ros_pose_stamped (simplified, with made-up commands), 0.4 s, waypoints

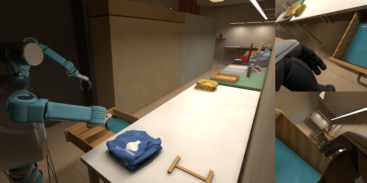R 599 -31 765, 53 14 -84, 81 20 55, 94, tips 15 -9 124, 22 99 126, 4 101 127. L 516 237 995, 1 -1 -100, -97 26 -1, 34, tips 15 -22 124, 21 -72 125, 4 -72 125. Base. Camera 102 -1007 1413, 57 75 -34, 79 -61 -1
right_pose: {position: {x: 0.5990, y: -0.0312, z: 0.7651}, orientation: {x: 0.589, y: 0.756, z: 0.227, w: 0.175}}
right_gripper: {position: 0.0940}
right_thumb: {thumb_x: 0.0146, thumb_y: -0.0091, thumb_z: 0.1239}
right_index: {index_x: 0.0217, index_y: 0.0989, index_z: 0.1264}
right_middle: {middle_x: 0.0043, middle_y: 0.1009, middle_z: 0.1268}
left_pose: {position: {x: 0.5159, y: 0.2370, z: 0.9948}, orientation: {x: -0.608, y: 0.794, z: -0.006, w: 0.001}}
left_gripper: {position: 0.0343}
left_thumb: {thumb_x: 0.0154, thumb_y: -0.0224, thumb_z: 0.1242}
left_index: {index_x: 0.0209, index_y: -0.0717, index_z: 0.1251}
left_middle: {middle_x: 0.0037, middle_y: -0.0717, middle_z: 0.1247}
base: {forward: 0.0000, left: 0.0000, turn_left: 0.000}

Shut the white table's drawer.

right_pose: {position: {x: 0.5949, y: -0.0423, z: 0.8466}, orientation: {x: 0.605, y: 0.758, z: 0.192, w: 0.152}}
right_gripper: {position: 0.0960}
right_thumb: {thumb_x: 0.0155, thumb_y: -0.0118, thumb_z: 0.1238}
right_index: {index_x: 0.0207, index_y: 0.1060, index_z: 0.1241}
right_middle: {middle_x: 0.0045, middle_y: 0.1059, middle_z: 0.1256}
left_pose: {position: {x: 0.5157, y: 0.2369, z: 0.9948}, orientation: {x: -0.608, y: 0.794, z: -0.006, w: 0.001}}
left_thumb: {thumb_x: 0.0156, thumb_y: -0.0223, thumb_z: 0.1241}
left_index: {index_x: 0.0210, index_y: -0.0719, index_z: 0.1252}
left_middle: {middle_x: 0.0041, middle_y: -0.0719, middle_z: 0.1248}
